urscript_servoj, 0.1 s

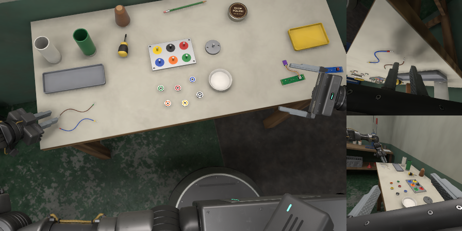R joints 51 55 -32 142 -36 -1 -111, 422 -103 228, 29 95 -7, 88 -24 42, 110. L joints -52 88 55 76 -71 36 -146, 431 630 34, 46 -51 -73, 74 67 0, 24. Torso joints 565. Camera 168 237 974, 25 -2 -97, -6 -100 1
servoj([0.8855, 0.9602, -0.5581, 2.4717, -0.6218, -0.0153, -1.9311]) # right
rq_move(0) # right
servoj([-0.9011, 1.5352, 0.9682, 1.3312, -1.2354, 0.6247, -2.5472]) # left
rq_move(199) # left
set_torso([0.565])

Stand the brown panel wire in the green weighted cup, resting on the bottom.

servoj([-0.9215, 1.5289, 0.9104, 1.4006, -1.0955, 0.6114, -2.4395]) # left
